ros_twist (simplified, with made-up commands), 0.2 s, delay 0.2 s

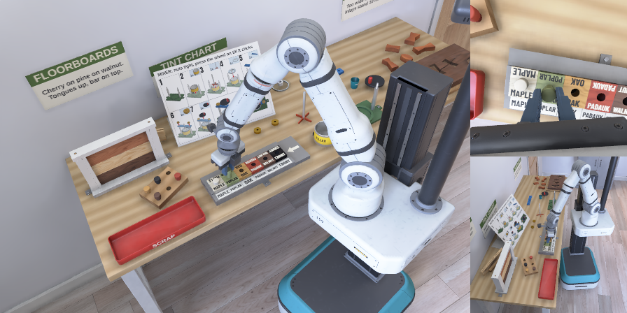R 263 -378 80, 1 -18 -98, -100 -7 0, 22. Base. Camera 740 399 1119, -38 -57 -73, -76 64 -10

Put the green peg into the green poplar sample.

twist: {linear: {x: -0.001, y: 0.000, z: -0.023}, angular: {x: 0.00, y: 0.00, z: 0.02}}
gripper: {position: 0.000}
cmd_vel: {linear: {x: 0.000, y: 0.000}, angular: {z: 0.00}}
